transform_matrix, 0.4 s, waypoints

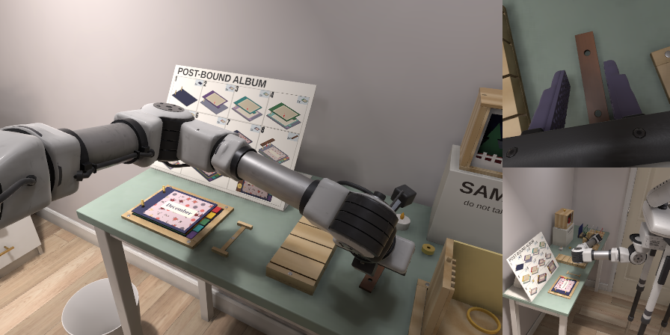R 637 -398 39, 64 -20 -74, -29 -96 0, 35. Base. Camera 131 -333 468, 83 29 -48, 34 -94 1
matrix: 0.706 -0.294 0.644 0.637 -0.218 -0.956 -0.198 -0.398 0.674 0.000 -0.739 0.039; gripper: 0.035
base: 0.000 0.000 0.000

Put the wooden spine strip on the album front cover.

matrix: 0.706 -0.294 0.644 0.640 -0.218 -0.956 -0.198 -0.402 0.674 -0.001 -0.739 0.015; gripper: 0.000
